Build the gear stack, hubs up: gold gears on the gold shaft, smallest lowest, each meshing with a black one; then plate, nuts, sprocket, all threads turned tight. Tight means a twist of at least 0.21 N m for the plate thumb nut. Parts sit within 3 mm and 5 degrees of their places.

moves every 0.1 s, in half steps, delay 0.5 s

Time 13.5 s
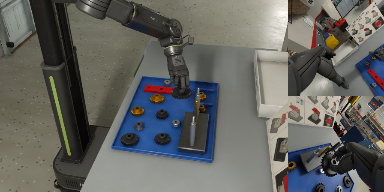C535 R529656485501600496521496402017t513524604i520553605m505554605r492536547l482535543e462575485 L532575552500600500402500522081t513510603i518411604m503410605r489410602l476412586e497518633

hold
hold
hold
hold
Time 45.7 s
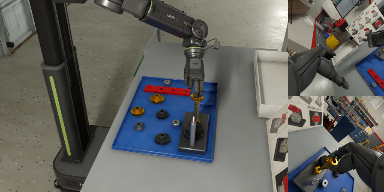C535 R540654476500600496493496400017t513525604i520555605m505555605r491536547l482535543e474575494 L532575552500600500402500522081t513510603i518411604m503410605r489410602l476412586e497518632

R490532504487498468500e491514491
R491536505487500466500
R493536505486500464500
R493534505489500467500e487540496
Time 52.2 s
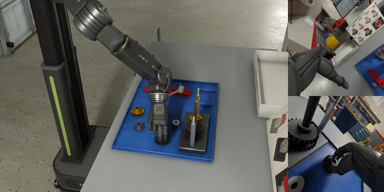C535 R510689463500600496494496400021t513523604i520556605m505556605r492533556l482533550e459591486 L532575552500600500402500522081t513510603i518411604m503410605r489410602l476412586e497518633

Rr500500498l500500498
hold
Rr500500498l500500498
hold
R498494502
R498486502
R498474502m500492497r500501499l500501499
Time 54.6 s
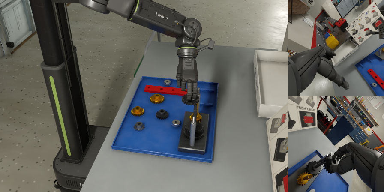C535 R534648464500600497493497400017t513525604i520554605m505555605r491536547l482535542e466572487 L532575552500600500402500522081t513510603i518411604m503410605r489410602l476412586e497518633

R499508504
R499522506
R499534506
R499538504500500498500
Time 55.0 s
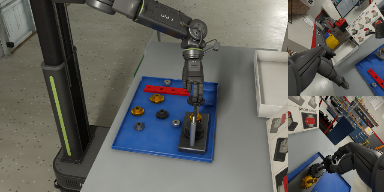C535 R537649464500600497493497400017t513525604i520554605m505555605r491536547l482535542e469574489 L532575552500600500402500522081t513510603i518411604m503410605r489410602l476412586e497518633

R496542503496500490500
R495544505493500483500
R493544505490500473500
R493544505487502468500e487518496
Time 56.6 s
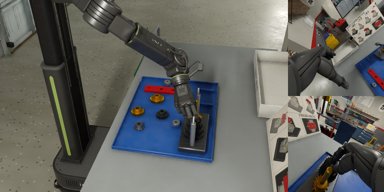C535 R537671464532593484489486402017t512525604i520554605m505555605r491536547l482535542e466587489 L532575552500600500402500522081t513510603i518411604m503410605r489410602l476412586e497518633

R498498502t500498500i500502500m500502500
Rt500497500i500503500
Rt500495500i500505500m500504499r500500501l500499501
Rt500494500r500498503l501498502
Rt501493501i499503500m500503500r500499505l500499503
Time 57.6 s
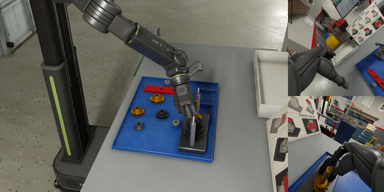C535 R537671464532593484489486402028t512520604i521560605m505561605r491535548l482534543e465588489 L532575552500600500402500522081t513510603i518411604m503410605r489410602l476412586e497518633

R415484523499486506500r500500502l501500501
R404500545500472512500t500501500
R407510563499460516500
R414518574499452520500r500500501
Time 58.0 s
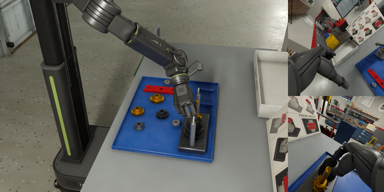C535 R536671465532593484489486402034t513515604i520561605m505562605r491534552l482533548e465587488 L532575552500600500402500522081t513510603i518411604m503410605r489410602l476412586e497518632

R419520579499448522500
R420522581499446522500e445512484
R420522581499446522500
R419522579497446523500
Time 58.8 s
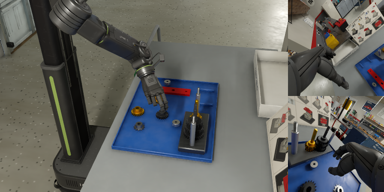C535 R508671482521597493530486406033t513517604i520561605m505562605r491534555l482532550e443582477 L532575552500600500402500522081t513510603i518411604m503410605r489410602l476412586e497518633

R470540531499480508500
R486530514501492504500
hold
hold
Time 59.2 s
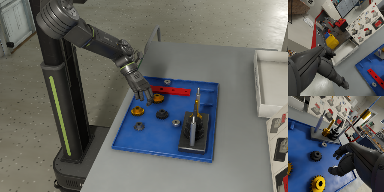C535 R494675496509599497561492421033t513517604i520561605m505562605r491534555l482532550e435585475 L532575552500600500402500522081t513510603i518411604m503410605r489410602l476412586e497518632

hold
R498510502t500499500i500502500m500501500
R499522504
R501526504
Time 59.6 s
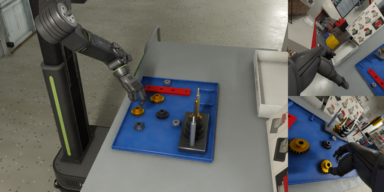C535 R487681503503600497573496432033t513517604i520561605m505562605r491534555l482532550e434589476 L532575552500600500402500522081t513510603i518411604m503410605r489410602l476412586e497518632

R498524502
R500522502
R498520502
hold
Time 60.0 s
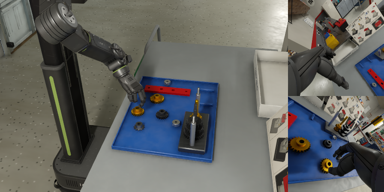C535 R487682503503600498573496432033t513517604i520562605m505562605r491534555l482532550e434589476 L532575552500600500402500522081t513510603i518411604m503410605r489410602l476412586e497518632

hold
hold
Rt500503500i500498500m500497500
Rt500508500i500492500m500491500
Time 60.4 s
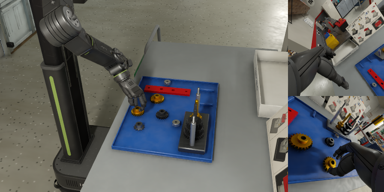C535 R487687503503600498573496432035t513516604i520563605m505563605r491534555l482532550e436592477 L532575552500600500402500522081t513510603i518411604m503410605r489410602l476412586e497518632

Rt500504500i500495500m500496500
Rt500506499m500497499r500500499l500500499
Rt501510498i500496499m500496498r500500497l500500498
Rt501514496i499494498m500493497
Rt501509498i499496499m500495498l501500498
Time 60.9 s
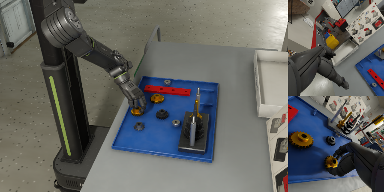C535 R487689503503600498573496432032t513517604i520562605m505561605r491534555l482532550e437593478 L532575552500600500402500522081t513510603i518411604m503410605r489410602l476412586e497518632

Rt500509497i499495499m500494498r500500498l501501498
R498498502r500500498
Rt501510498r500500498l500500498
Rr500500498l500500498
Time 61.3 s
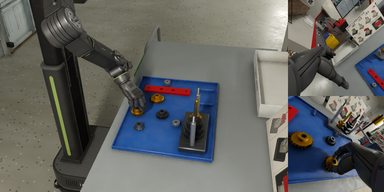C535 R487689503503600498573496432019t513525604i520557605m505557605r491534554l482532549e437593478 L532575552500600500402500522081t513510603i518411604m503410605r489410602l476412586e497518632

hold
Rt501511497i500494499r500501498l500500498
Rm500494498r500501498l500501498
Rt501511496m500493498
R500488502t501513496i499493498m500492498r500501498
R502476500
R515458494500504500500
R534446485500508500500e501470492
R560438472500512500500e516468496
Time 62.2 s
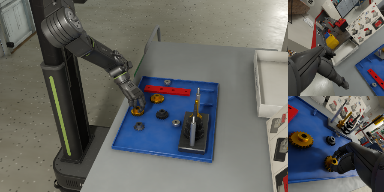C535 R487689503503600498573496432018t513526604i520556605m505556605r492535548l482534544e437593478 L532575552500600500402500522081t513510603i518411604m503410605r489410602l476412586e497518632

R581436461500514500500
R596436455500518500500
R600436452498520500500
R600434452498520500500
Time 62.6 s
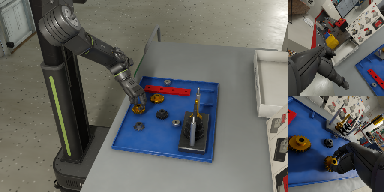C535 R489684502503600498572496431017t513526604i520556605m505555605r492536547l482534543e436591477 L532575552500600500402500522081t513510603i518411604m503410605r489410602l476412586e497518632

R600432452498520500500e551478512
R600432452500518500500e559476517
R600434452500518498500e562478521
R596436455500518498500e560480523
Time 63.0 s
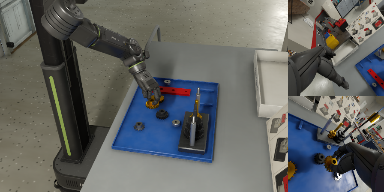C535 R504673494502600498565497424017t513526604i520556605m505555605r492536547l482534543e439585476 L532575552500600500402500522081t513510603i518411604m503410605r489410602l476412586e497518633

R587442460498516498500
R566464469498514498500
R545486479498510498500
R524498488
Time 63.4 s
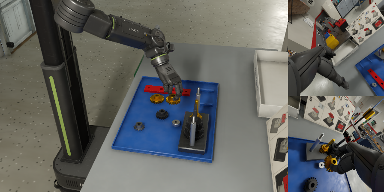C535 R523662485501600497555497417017t513526604i520556605m505555605r492536547l482534543e447581478 L532575552500600500402500522081t513510603i518411604m503410605r489410602l476412586e497518633

R508500497
hold
hold
hold
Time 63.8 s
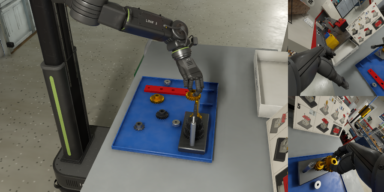C535 R538654478501600497546497411017t513526604i520556605m505555605r492536547l482534543e457579482 L532575552500600500402500522081t513510603i518411604m503410605r489410602l476412586e497518633

hold
R496508503
R496522503
R496536503
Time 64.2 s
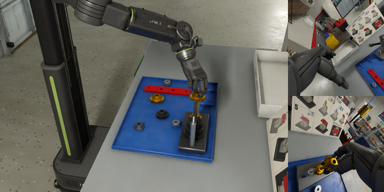C535 R540654476502600497545497411017t513526604i520556605m505555605r492536547l482534543e460579484 L532575552500600500402500522081t513510603i518411604m503410605r489410602l476412586e497518633

R496544503
R496550503
R498550502
R498540502500504500500
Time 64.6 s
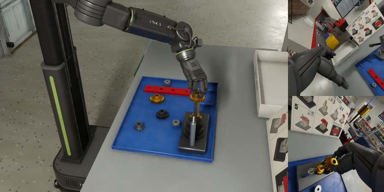C535 R540655476502600497545496411017t513526604i520556605m505555605r492536547l482534543e460580484 L532575552500600500402500522081t513510603i518411604m503410605r489410602l476412586e497518633

R499526504500508500500
R498514502500510500500
R496510503500510500500
R499508504500510498500e516506514
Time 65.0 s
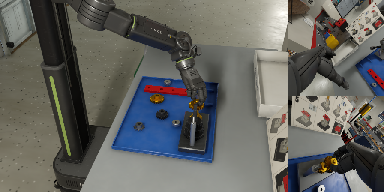C535 R539664476501600497545496411017t513526604i520556605m505555605r492536547l482534543e462584485 L532575552500600500402500522081t513510603i518411604m503410605r489410602l476412586e497518633

R498508502498510498500
R498504502498508500500
hold
hold
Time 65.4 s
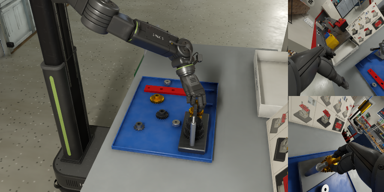C535 R540670476501600497541497409017t513526604i520556605m505555605r492536547l482534543e464588488 L532575552500600500402500522081t513510603i518411604m503410605r489410602l476412586e497518633

hold
Rt501507498i499497499m500496498
Rt501500500i500499500m500499500
Rt500499500i500501500m500501500
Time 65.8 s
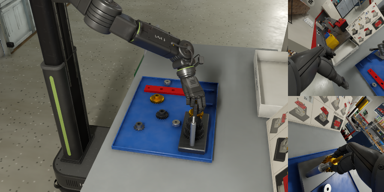C535 R540671476501600496536496407017t513526604i520556605m505555605r492536547l482534543e466589490 L532575552500600500402500522081t513510603i518411604m503410605r489410602l476412586e497518633

Rt500499500i500502500m500502500
Rt499498500i500502500m500502500
Rt500498500i500503500m500503500
Rt499495500i500504500m500504500r500500502l500499503
Rt500495500i500503500r500499503
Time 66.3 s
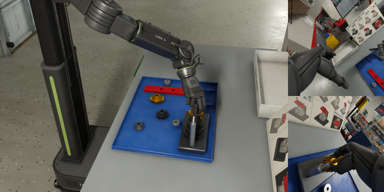C535 R540671476501600496536496407019t514524604i521556605m505556605r492536547l482534543e466589490 L532575552500600500402500522081t513510603i518411604m503410605r489410602l476412586e497518632

Ri499501500r500499506l500499505
Rr500499505
R498486502t500499500l501500503
R498466502r500500502
R498444502r500500502l500500501
R497428505l500500501
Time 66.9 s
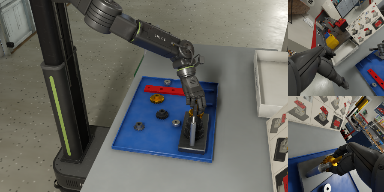C535 R540671476501600496536496407029t513520604i521561605m505561605r492535549l482533545e466589490 L532575552500600500402500522081t513510603i518411604m503410605r489410602l476412586e497518632

R484436513500498500500
R464460528500494500500
R440496544500490500500e464486475
R422530557500486500500
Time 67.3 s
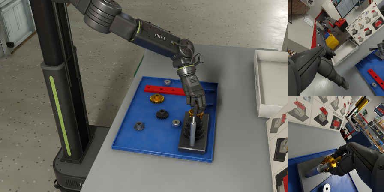C535 R540669476501600496536496407031t513518604i520561605m505561605r492534554l482533549e465587489 L532575552500600500402500522081t513510603i518411604m503410605r489410602l476412586e497518632

R413554562502484502500
R411566564502484502500
R414570562502484502500
R422572557500486500500e484528499
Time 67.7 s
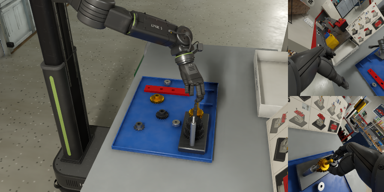C535 R537659478501600496537496407031t513518604i520561605m505562605r492534555l482533550e461582485 L532575552500600500402500522081t513510603i518411604m503410605r489410602l476412586e497518632

R440566544500488500500
R462558528
R482542515
R493522507
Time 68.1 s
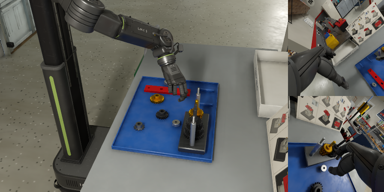C535 R523666488502600496545496411031t513518604i520561605m505562605r492534555l482533550e453584481 L532575552500600500402500522081t513510603i518411604m503410605r489410602l476412586e497518633

hold
hold
hold
R498510502t500498500i500502500m500502500
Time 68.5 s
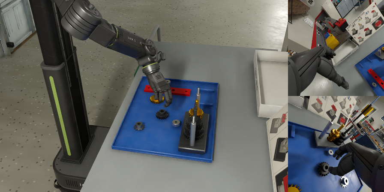C535 R511679496502600496552496415031t513518604i520561605m505562605r492534555l482533550e451589481 L532575552500600500402500522081t513510603i518411604m503410605r489410602l476412586e497518632

R498522502
R498528502
R498524500
R498522502502498500500
R496520503
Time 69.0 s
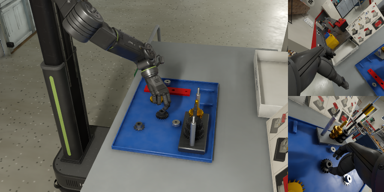C535 R511682497502600497552496415031t513518604i520561605m505562605r492534555l482533550e452591482 L532575552500600500402500522081t513510603i518411604m503410605r489410602l476412586e497518632

R496512503500500500500
hold
hold
hold
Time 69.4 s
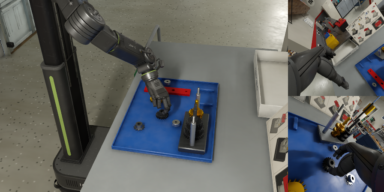C535 R511686497502600497552496415035t513516604i520563605m505563605r492534555l482533550e453593483 L532575552500600500402500522081t513510603i518411604m503410605r489410602l476412586e497518632

Rt500505500i500495500m500494500
Rt500511500i500489500m500488500
Rt500504500i500499500m500498499
Rt500508498i500497499m500497498r500500498l500500499
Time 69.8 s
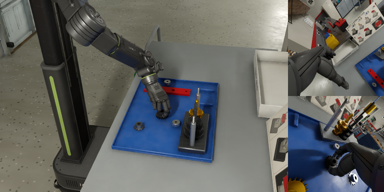C535 R511689497502600497553497415035t513516604i520563605m505563605r492534555l482533550e453595484 L532575552500600500402500522081t513510603i518411604m503410605r489410602l476412586e497518632

Rt501511497i499496499m500496498l500500498
Rt501514496i499492498m500492498r500500497l501500498
Rl501500498
Rr500500498l501501498
Rr500500498l500500498
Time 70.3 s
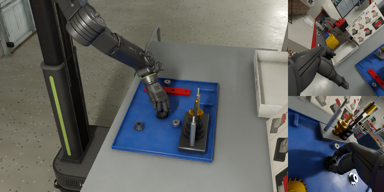C535 R511689497502600497553497415021t513523604i520557605m505556606r492534555l482533550e453595484 L532575552500600500402500522081t513510603i518411604m503410605r489410602l476412586e497518632

Rr500500498l500500498
Rr500500498l500500498
hold
Rr500500498l500501498
hold
R500492502
R500480502r499501499l500501499
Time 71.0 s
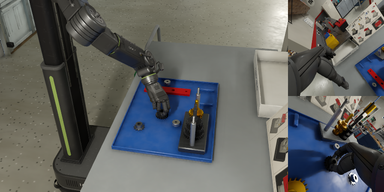C535 R511689497502600497553497415018t513525604i520556605m505555605r492534550l482533545e453595484 L532575552500600500402500522081t513510603i518411604m503410605r489410602l476412586e497518632

R503462495e496476490
R510442486500502500500e494464485
R522422470500506500500
R535408454500508500500r500501499
R548400442500510500500
R554400433500510500500
